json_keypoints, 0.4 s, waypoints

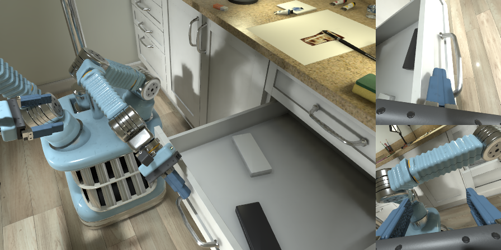R 396 -155 217, -13 97 -21, 97 7 -25, 94. L 698 82 87, 72 35 -60, -15 -77 -62, 0. Camera 1110 -116 710, -67 34 -66, 46 89 -1
{"right": {"points": [411.4, -271.4, 242.5, 341.0, -159.3, 231.5, 451.0, -151.0, 202.8]}, "left": {"points": [611.6, 40.9, 159.3, 696.4, 74.6, 80.7, 699.4, 90.0, 93.1]}}

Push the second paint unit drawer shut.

{"right": {"points": [411.4, -271.1, 242.6, 341.1, -159.0, 231.4, 451.1, -150.8, 202.8]}, "left": {"points": [613.8, 128.4, 157.2, 698.2, 169.4, 81.8, 698.4, 185.7, 93.5]}}
